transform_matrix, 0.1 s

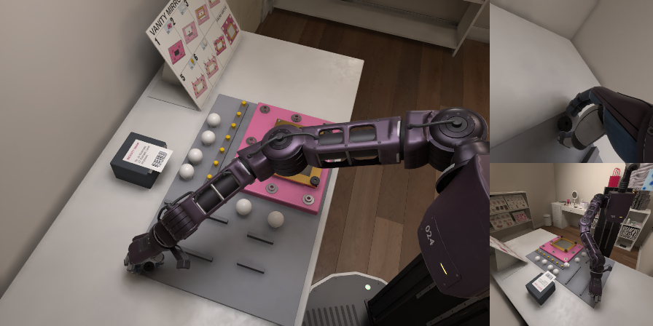R 669 -132 31, 0 0 -100, 100 9 0, 34, tips 13 16 104, 20 63 105, 5 63 105, -8 33 55, -18 33 50. Base. Camera 514 220 943, -10 -57 -82, -99 11 4
matrix: -0.087 0.996 -0.004 0.669 0.996 0.087 0.000 -0.132 0.000 -0.004 -1.000 0.031; gripper: 0.034; thumb: 0.013 0.016 0.104; index: 0.020 0.063 0.105; middle: 0.005 0.063 0.105; ring: -0.008 0.033 0.055; little: -0.018 0.033 0.050
base: 0.000 0.000 0.000

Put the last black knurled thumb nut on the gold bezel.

matrix: -0.086 0.996 -0.003 0.669 0.996 0.086 0.000 -0.132 0.000 -0.003 -1.000 0.023; index: 0.020 0.062 0.105; little: -0.017 0.033 0.050
